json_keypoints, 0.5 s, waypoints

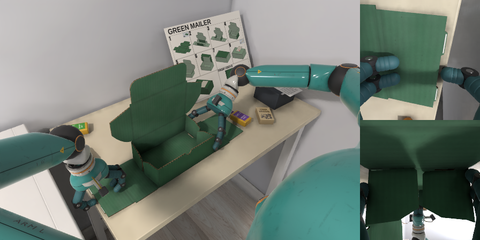R 517 -159 31, -6 77 -64, -100 -9 -1, 126, tips 0 -76 144, 12 67 148, -12 75 146. L 508 188 5, 0 -20 -98, -2 98 -20, 48, tips 0 33 128, 12 -32 131, -12 -32 130. Base. Camera 62 297 617, 60 -49 -64, -62 -78 2
{"right": {"points": [524.9, -251.0, 107.1, 590.1, -152.1, 31.6, 444.6, -165.2, 30.1], "thumb": [0.0, -76.0, 144.1], "index": [11.5, 67.4, 148.5], "middle": [-11.5, 74.9, 146.0]}, "left": {"points": [507.3, 212.8, 122.3, 507.1, 221.7, -2.1, 508.2, 155.1, 11.7], "thumb": [0.0, 33.3, 128.5], "index": [11.5, -31.9, 130.5], "middle": [-11.5, -31.7, 130.3]}, "base": [0.0, 0.0, 0.000]}

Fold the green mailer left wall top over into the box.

{"right": {"points": [525.2, -251.1, 104.7, 584.1, -152.9, 28.3, 449.6, -165.2, 28.2], "thumb": [0.0, -62.5, 148.5], "index": [11.5, 67.3, 148.6], "middle": [-11.5, 56.8, 151.2]}, "left": {"points": [508.8, 199.2, 119.9, 508.5, 207.6, -4.5, 509.6, 141.2, 9.5], "thumb": [0.0, 33.5, 130.5], "index": [11.5, -32.5, 130.8], "middle": [-11.5, -31.7, 130.2]}, "base": [-0.1, -0.1, 0.000]}
